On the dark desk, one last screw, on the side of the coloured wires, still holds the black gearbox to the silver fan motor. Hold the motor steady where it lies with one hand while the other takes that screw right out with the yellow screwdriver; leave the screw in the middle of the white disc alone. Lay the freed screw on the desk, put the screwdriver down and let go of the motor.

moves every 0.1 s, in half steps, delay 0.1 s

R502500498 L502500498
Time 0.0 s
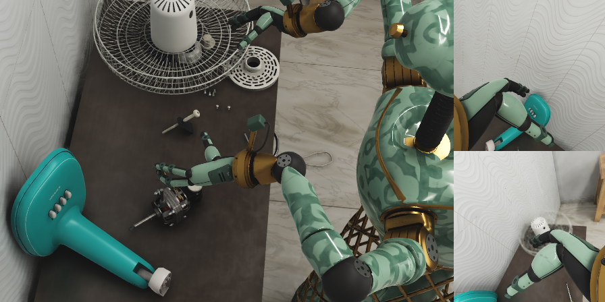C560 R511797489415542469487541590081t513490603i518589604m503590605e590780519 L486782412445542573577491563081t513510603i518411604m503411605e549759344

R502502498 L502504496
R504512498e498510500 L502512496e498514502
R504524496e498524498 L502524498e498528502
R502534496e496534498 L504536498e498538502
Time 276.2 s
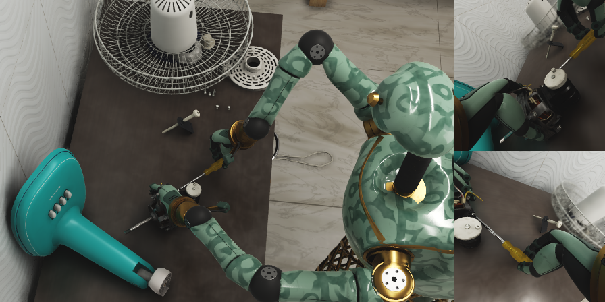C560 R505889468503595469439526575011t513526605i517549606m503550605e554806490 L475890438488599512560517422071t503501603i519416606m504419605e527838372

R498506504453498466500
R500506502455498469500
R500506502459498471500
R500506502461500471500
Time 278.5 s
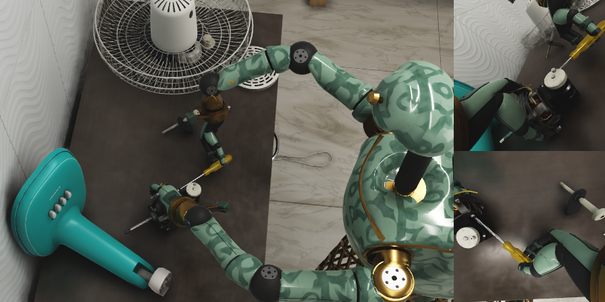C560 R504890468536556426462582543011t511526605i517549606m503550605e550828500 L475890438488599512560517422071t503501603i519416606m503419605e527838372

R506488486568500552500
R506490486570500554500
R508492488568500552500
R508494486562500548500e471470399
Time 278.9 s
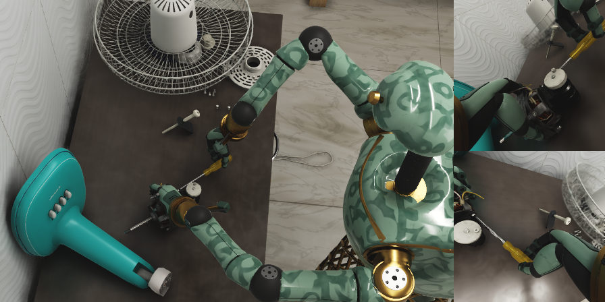C560 R505889467506594466439531573011t512526605i517549606m503550605e553808491 L475890438488599512560517422071t503501603i519416606m503419605e527838372

R506496492537500531500e478494441
R506498498508498510500
R502500506480500485500
R500502508461500469500
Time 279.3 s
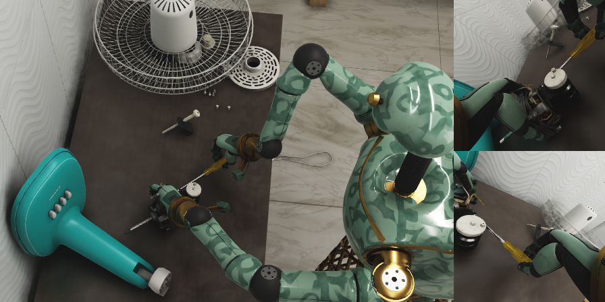C560 R505888467484599493436495577011t512526605i517549606m503550605e550804478 L475890438488599512560517422071t504501603i519416606m504419605e527838372

R496502508451498464500
R494504506449498464500e514548576
R496504504449498464500
R498506504453498464500
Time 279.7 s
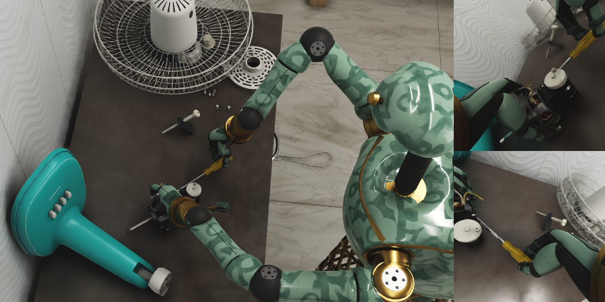C560 R505889468509591460440537571010t512526605i517549606m503550605e554808493 L475890438488599512560517422071t503501603i519416606m504419605e527838372

R498506504457498467500
R500506502459498469500
R500506500461500473500
R500506500463500475500
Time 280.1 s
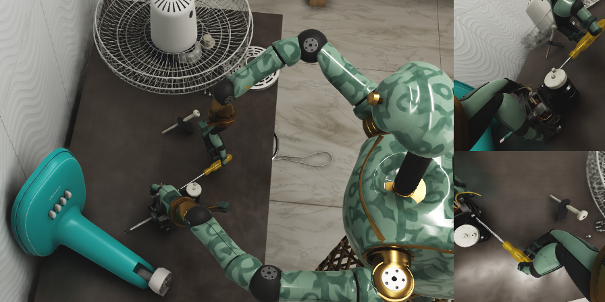C560 R505889468531567433454572552010t512526605i517549606m503550605e553822501 L475890438488599512560517422071t503501603i519416606m504419605e527838372

R500506500467498475500
R500506498471498479500
R498502496482500487500
R496500494500500498500
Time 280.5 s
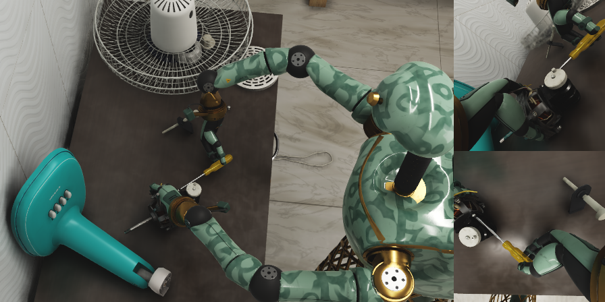C560 R505890468541541419469590530010t512526605i517549606m503550605e548833498 L475890438488599512560517422071t503501603i519416606m504419605e527838372

R498496494523502517500e510474512
R500492494545502533500
R502488492559502544500
R504488490564502548500
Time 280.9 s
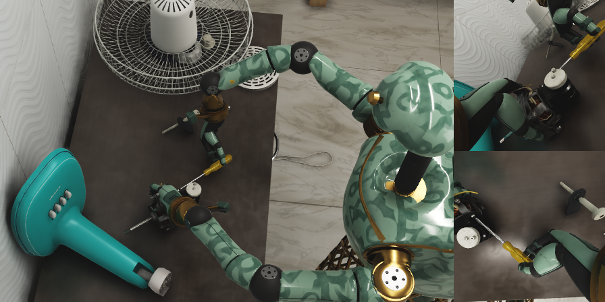C560 R505890468536556425461582543010t512526605i517549606m503550605e551828501 L475890438488599512560517422071t503501603i518416606m503419605e527838372

R504488488568500552500e509412460
R506490486572500554500t506517494e494416428
R508492486570500554500e479436405
R508492486562500550500
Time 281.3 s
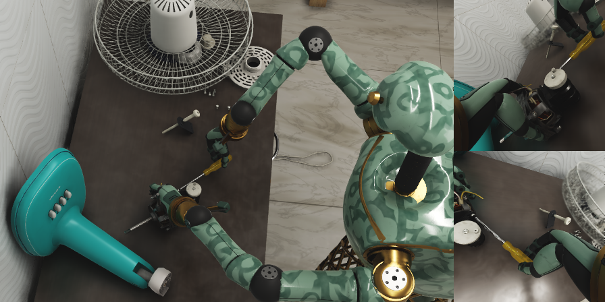C560 R505889468507594466440531574010t512526605i517549606m503550605e553809493 L475890438488599512560517422071t503501603i519416606m503419605e527838372

R506494490537498531500
R506498498508498510500
R504502506480500487500
R500502508459500469500
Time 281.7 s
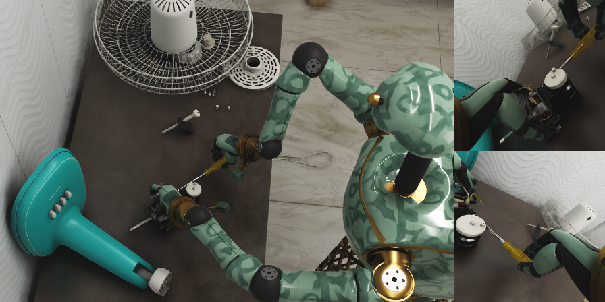C560 R505888467484599494437495577010t513526605i517549606m503550605e550805480 L475890438488599512560517422071t504501603i519416606m503419605e527838372

R496502506449498462500
R494502506447498464500
R496504504451498464500
R498506504453498466500
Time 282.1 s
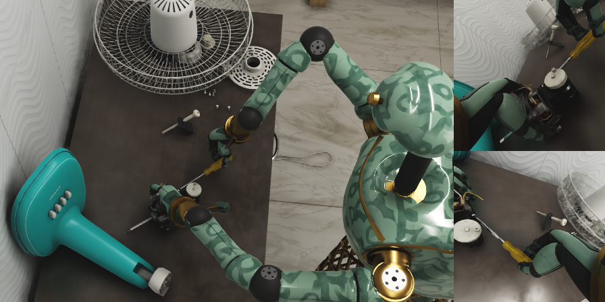C560 R505889468506593465440532573010t513526605i517549606m503550605e554809494 L475890438488599512560517422071t504501603i519416606m504419605e527838372

R500506502455498469500
R500506502459498469500
R500506500463498471500
R500506500465500473500
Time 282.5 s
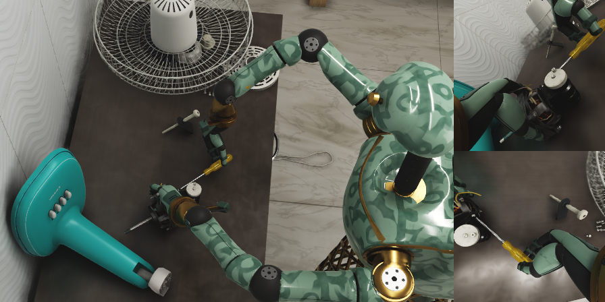C560 R505889468530567433454572552010t513526605i517549606m503550605e553822501 L475890438488599512560517422071t503501603i519416606m504419605e527838372

R500506500467500475500
R500504498471500479500
R498502496482500489500t503517494i500487495
R496500494498500500500
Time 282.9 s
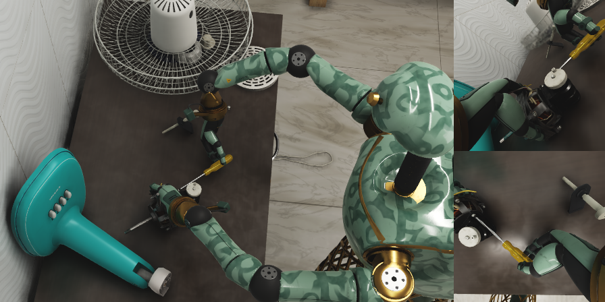C560 R505890468541541419470590530010t513526605i517549606m503550605e548833499 L475890438488599512560517422071t503501603i519416606m504419605e527838372

R498496494524500515500e510480510
R498492494545502531500
R500488492559502544500
R502488490566500550500
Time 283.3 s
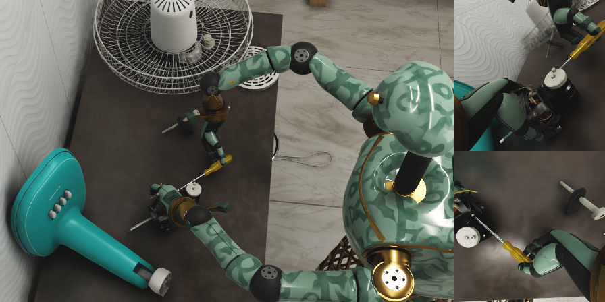C560 R505890468536556425462582543010t512526605i518549606m503550605e551829501 L475890438488599512560517422071t503501603i518416606m503419605e527838372

R504488488568500554500
R506488486570500554500
R509490484568500552500e477438411
R508494486562500550500e467470411
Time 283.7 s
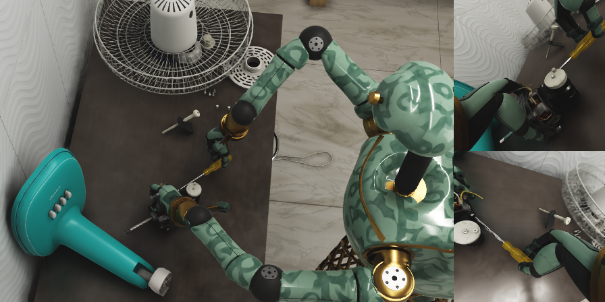C560 R505889468507594466440532573010t512526605i519549606m503550605e553810493 L475890438488599512560517422071t503501603i519416606m503419605e527838372

R506496490537498533500e478490441
R506498496508498510500
R502500504480498485500
R500502506459498469500
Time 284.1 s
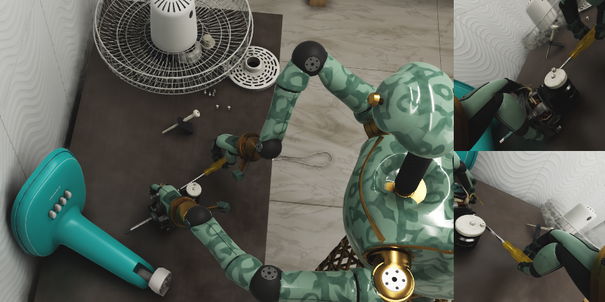C560 R505889467485599493437495577011t513526605i519549606m503550605e549806482 L475890438488599512560517422071t504501603i519416606m503419605e527838372

R496502508449500464500
R496502506449498464500
R496504504451498464500
R498504502453498466500
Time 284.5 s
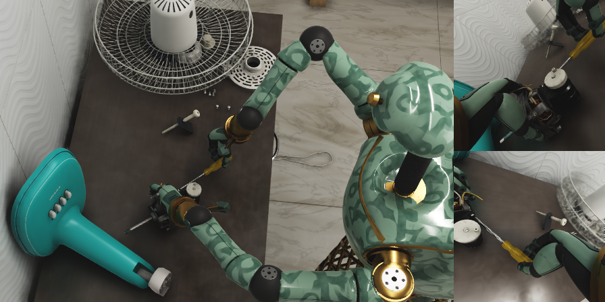C560 R505889468509591460441537571010t513526605i519549606m503550605e554810495 L475890438488599512560517422071t504501603i519416606m504419605e527838372

R498506502455498469500
R498506502459498469500
R500506500461498471500
R500506500463498475500
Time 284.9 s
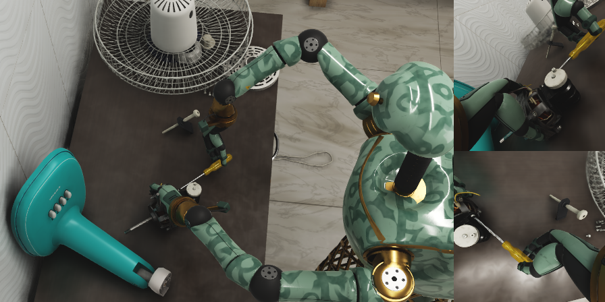C560 R505889468530567433455572552010t513526605i519549606m503550605e553823501 L475890438488599512560517422071t503501603i519416606m504419605e527838372

R500506500467500477500
R500504498471500479500
R502502498482500487500
hold
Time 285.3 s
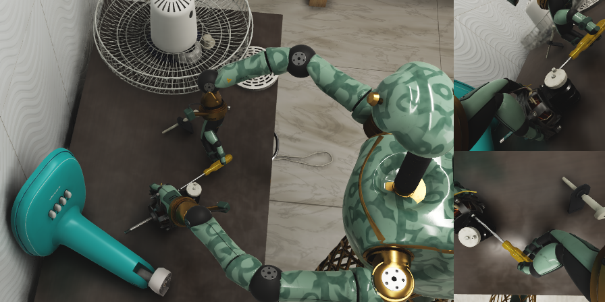C560 R505890468541541418470590530010t513526605i519549606m503550605e548834499 L475890438488599512560517422071t503501603i519416606m504419605e527838372

hold
hold
hold
R498500496
R496500494
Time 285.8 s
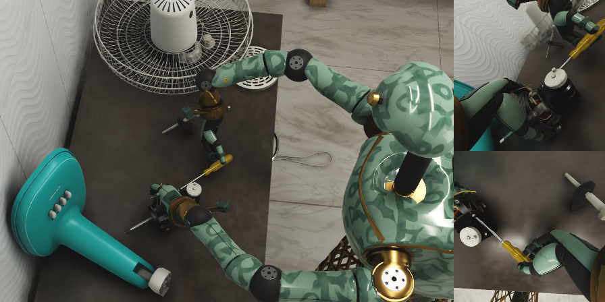C560 R505890468542538418471592528010t513526605i519549606m503550605e548835498 L475890438488599512560517422071t503501603i519416606m504419605e527838372

hold
R498500494t505517494
hold
hold
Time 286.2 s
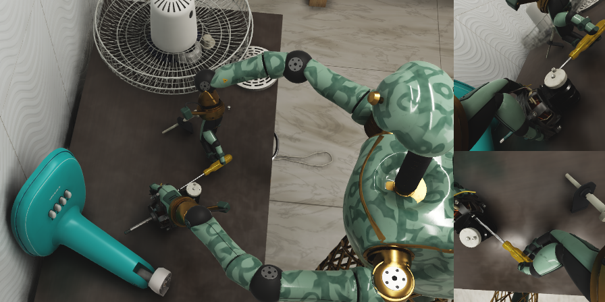C560 R505890468542538418471592528010t512526605i519549606m503550605e547835497 L475890438488599512560517422071t503501603i518416606m503419605e527838372

hold
R498494494523500517500
R500490492545500533500
R502488490557502544500
R502488488564502550500
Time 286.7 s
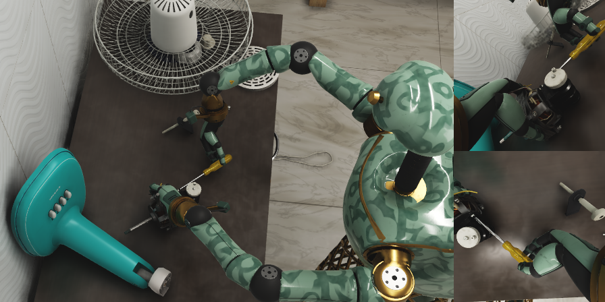C560 R505890468537556426461582543010t512526605i519549606m503550605e551828500 L475890438488599512560517422071t504501603i518416606m503419605e527838372

R504488486570500552500
R506490486570500554500
R508492486568500552500e481432395
R508494486560500548500e473470397
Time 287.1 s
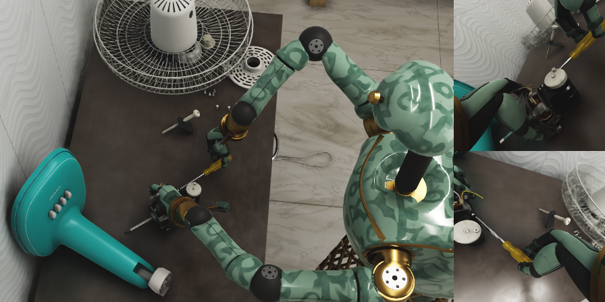C560 R505889468506594466439531573010t513526605i519549606m503550605e553807490 L475890438488599512560517422071t504501603i518416606m503419605e527838372

R506494492537500533500
R504498498510498510500
R502502504480500485500
R498502508459500469500
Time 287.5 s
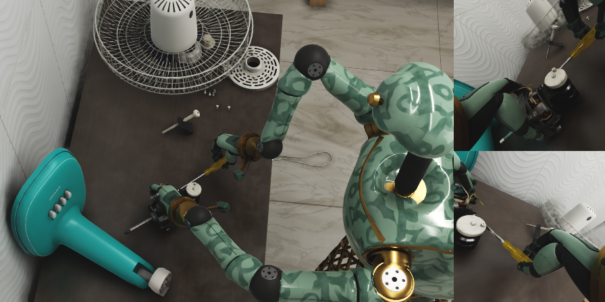C560 R505888467484599493436495577010t513526605i519549606m503549605e550803477 L475890438488599512560517422071t504501603i519416606m503419605e527838372

R496502508451500462500
R496502506449498464500
R496504504449498466500
R498506504453498466500
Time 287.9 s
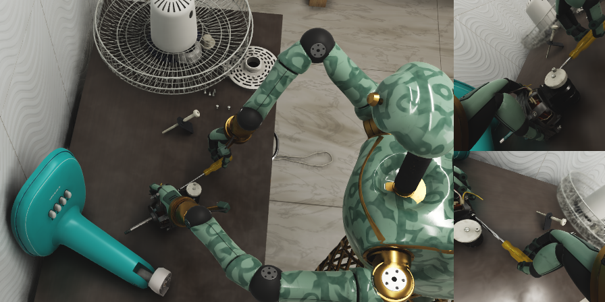C560 R505889468509591460441537571010t514526605i519549606m503549605e554807492 L475890438488599512560517422071t504501603i519416606m503419605e527838372

R498506502457498467500
R498506500459498469500
R500506500461498471500
R500506500463498473500
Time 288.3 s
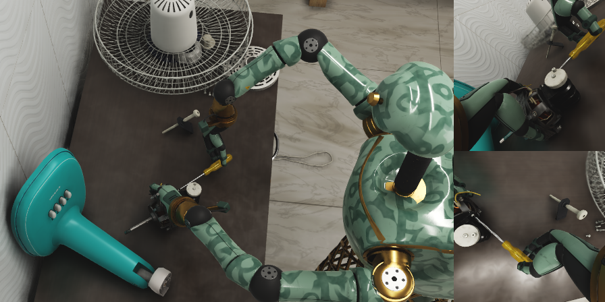C560 R505889468530568433454572552010t514526605i519549606m503549605e553821501 L475890438488599512560517422071t504501603i519416606m503419605e527838372

R500506500467500477500
R500504498471500481500
R498502496482500487500
R496502494498500498500e488520490
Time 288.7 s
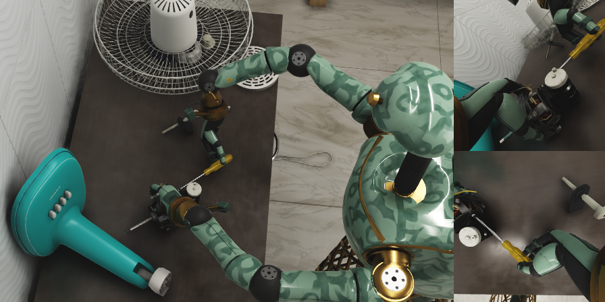C560 R505890468541541419469590530010t514526605i519549606m503549605e548833499 L475890438488599512560517422071t504501603i519416606m503419605e527838372

R496498494524500515500
R498492494545502531500
R502488490559502544500
R502488488566500550500
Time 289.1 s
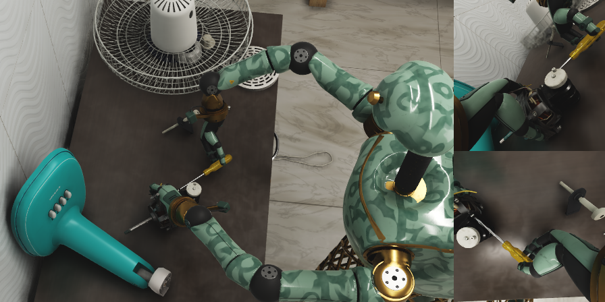C560 R505890468537556425462582542010t513526605i519549606m503550605e551829500 L475890438488599512560517422071t504501603i518416606m503419605e527838372

R504488488570500554500
R506488486570500556500
R508490486568500554500
R508492486562500548500e471470401
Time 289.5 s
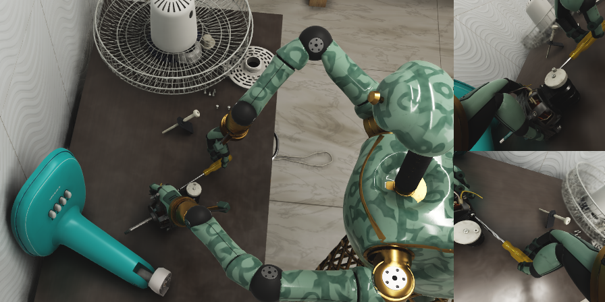C560 R505889468507594466440531573010t513526605i519549606m503550605e553808492 L475890438488599512560517422071t504501603i518416606m503419605e527838372

R506496490537498531500e478494441
R506498498508498510500
R502500504480500487500i498486494
R500502506459500469500
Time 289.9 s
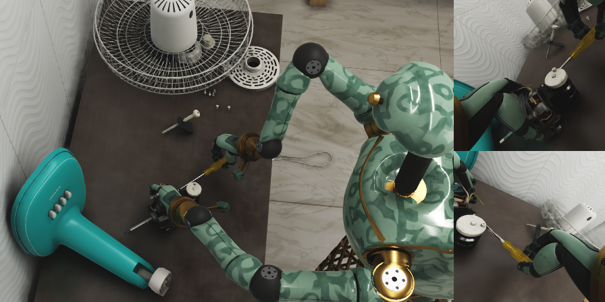C560 R505889467485599493437495577011t513526605i519549606m503550605e550804479 L475890438488599512560517422071t504501604i519416606m503419605e527838372

R496502508449498462500
R496502506449498464500
R496504504451498466500
R498506504453498466500
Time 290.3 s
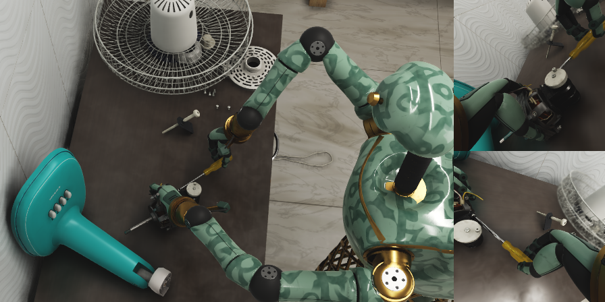C560 R505889468509591460441537571010t513526605i517549606m503549605e554808493 L475890438488599512560517422071t504501603i519416606m503419605e527838372

R498506504455498467500
R500506502459498469500
R500506500461498471500
R500506500463500473500
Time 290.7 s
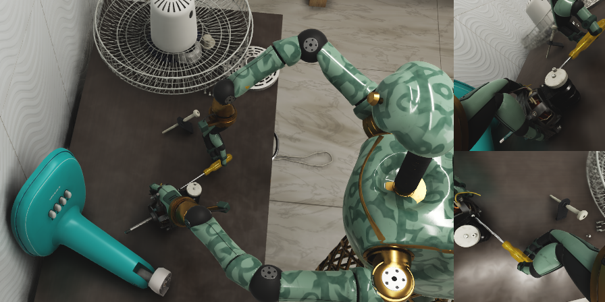C560 R505889468530567433454572552010t513526605i517549606m503549605e553822501 L475890438488599512560517422071t504501603i519416606m503419605e527838372

R500506500467500477500
R500504498473500481500
R498502496482500487500
R496500494498500498500e488520490
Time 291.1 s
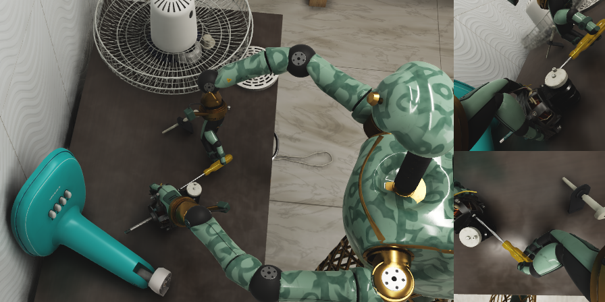C560 R505890468541541419469590530010t513526605i517549606m503549605e548833499 L475890438488599512560517422071t504501603i519416606m503419605e527838372

R496496494524500515500
R500492494545502531500
R502490492559502544500
R502488490566500550500
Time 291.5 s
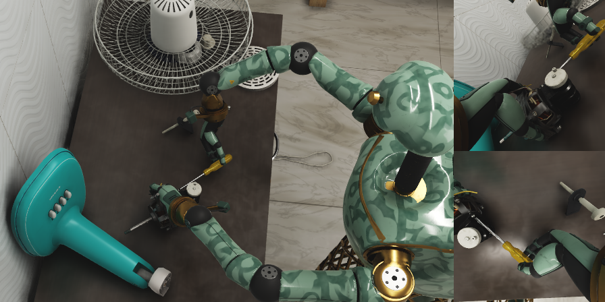C560 R505890468536556425462582543010t512526605i517549606m503549605e551829501 L475890438488599512560517422071t503501603i518416606m503419605e527838372

R504488488570500554500
R506490486570500554500
R508492486568500552500e479436407
R508492486562500550500e471468407
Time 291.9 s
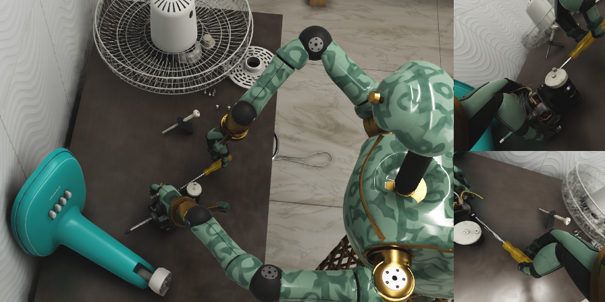C560 R505889468507594466440531573010t512526605i517549605m503549605e553809493 L475890438488599512560517422071t503501603i518416606m503419605e527838372

R508494490537498533500e480490441
R506498498508498510500e496498486
R502500506480500485500
R500502508459500469500t503518494i500487495m501497499
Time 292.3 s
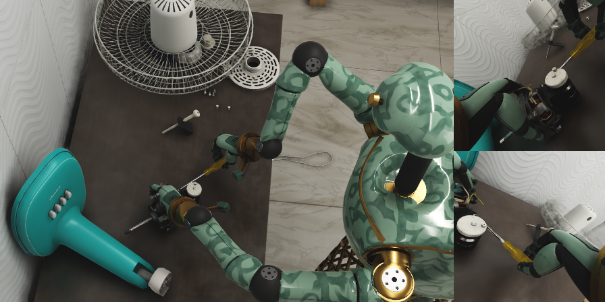C560 R505889467484599493436495577010t513526605i517549605m503549605e550805481 L475890438488599512560517422071t504501603i519416606m503419605e527838372

R498502506449500464500
R496502506449498464500
R496504504451498464500
R498506504453498466500
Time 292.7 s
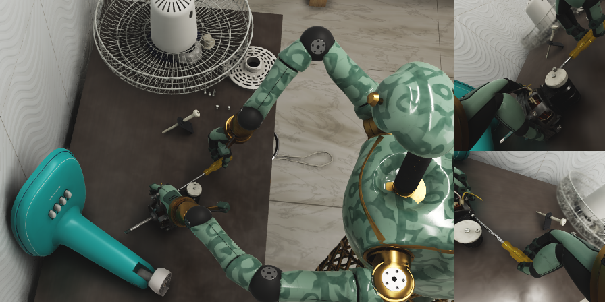C560 R505889468509591460441537571011t513526605i519549606m504549605e554809494 L475890438488599512560517422071t504501603i519416606m504419605e527838372

R498506502455498469500
R498506502459498469500
R500506500461498471500
R500506498463498475500
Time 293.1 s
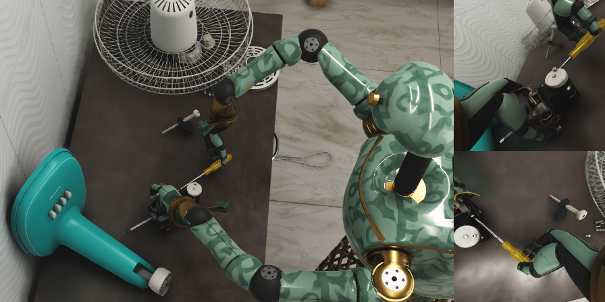C560 R505889468530568433455572552011t513526605i519549606m504550605e553823501 L475890438488599512560517422071t504501603i519416606m504419605e527838372

R500506500467500477500
R500504498471500479500
R502502498482500487500
hold
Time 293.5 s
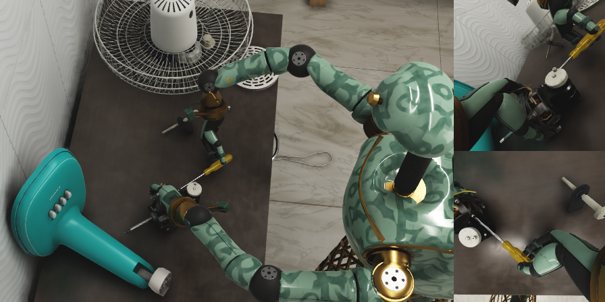C560 R505890468541541418470590530011t513526605i519549606m504549605e548833499 L475890438488599512560517422071t504501603i519416606m504419605e527838372

R502500498500500500500
hold
hold
R498500496
R496500494
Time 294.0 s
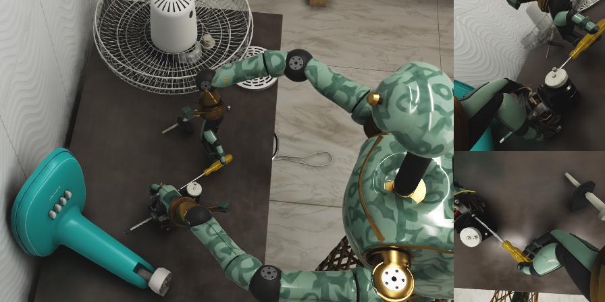C560 R505890468542538417471592528011t513526605i519549606m504549605e548835498 L475890438488599512560517422071t504501603i519416606m503419605e527838372

hold
R498498494
hold
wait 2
R498496494523500517500
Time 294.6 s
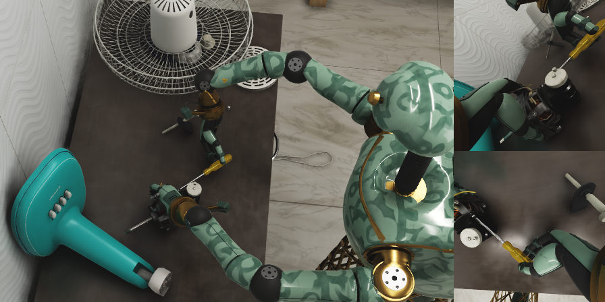C560 R505890468542538418472592528010t512526604i518549606m504550605e547835497 L475890438488599512560517422071t503501603i518416606m503419605e527838372

R500492492547500534500t505518494
R502488490559502544500e533424517
R504488490564502550500e524420495
R504488486568500554500
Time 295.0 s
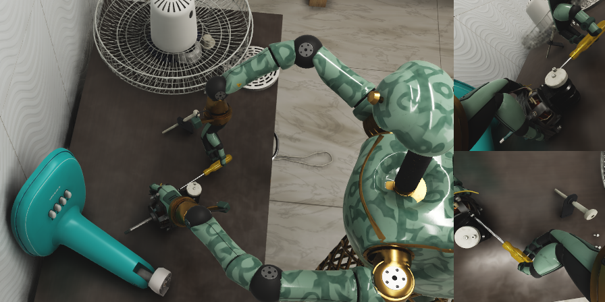C560 R505890468531568433455572552011t512526604i518549606m504550605e552824501 L475890438488599512560517422071t504501603i518416606m503419605e527838372

R506488486570500554500
R508490486568500552500
R506494486560500548500
R506496492537498531500
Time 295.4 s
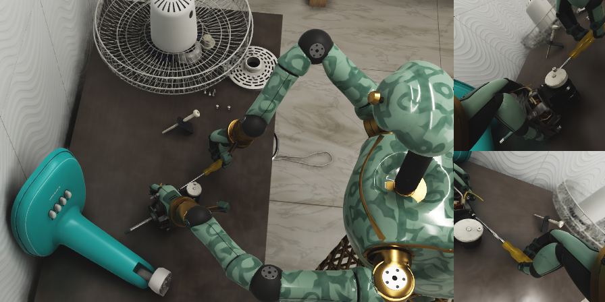C560 R505889468497598478438515577011t513526605i519549606m504550605e552805486 L475890438488599512560517422071t504501603i518416606m503419605e527838372

R506498498510498510500
R502502504480500485500
R498504508459500469500e522512567
R496502508449498464500e521528579
